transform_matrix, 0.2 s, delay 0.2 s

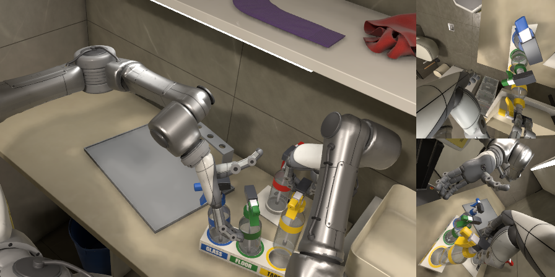R 694 -265 298, 25 6 -97, -29 96 -2, 17, tips 15 31 134, 25 64 135, 6 64 134, -11 47 60. L 576 -228 313, 76 -63 -15, 46 37 81, 104, tips 6 39 115, 25 -142 112, 7 -143 112, -11 -143 108. Base. Camera 29 -606 976, 55 55 -63, 76 -65 10
right matrix: -0.924 -0.291 0.246 0.694 -0.286 0.957 0.059 -0.265 -0.252 -0.016 -0.968 0.298; gripper: 0.017; thumb: 0.015 0.031 0.134; index: 0.025 0.064 0.135; middle: 0.006 0.064 0.134; ring: -0.011 0.047 0.060
left matrix: 0.451 0.465 0.762 0.576 0.686 0.366 -0.629 -0.228 -0.571 0.806 -0.153 0.313; gripper: 0.104; thumb: 0.006 0.039 0.115; index: 0.025 -0.142 0.112; middle: 0.007 -0.143 0.112; ring: -0.011 -0.143 0.108
base: 0.000 0.000 0.000

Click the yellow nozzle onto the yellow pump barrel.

right matrix: -0.941 0.071 0.332 0.710 0.044 0.995 -0.090 -0.230 -0.337 -0.070 -0.939 0.319; gripper: 0.001; thumb: 0.016 0.062 0.122; index: 0.022 0.048 0.129; middle: 0.006 0.051 0.128; ring: -0.011 0.046 0.060
left matrix: 0.105 0.708 0.699 0.565 0.392 0.616 -0.683 -0.158 -0.914 0.346 -0.213 0.349; thumb: 0.006 0.040 0.115; index: 0.024 -0.143 0.112
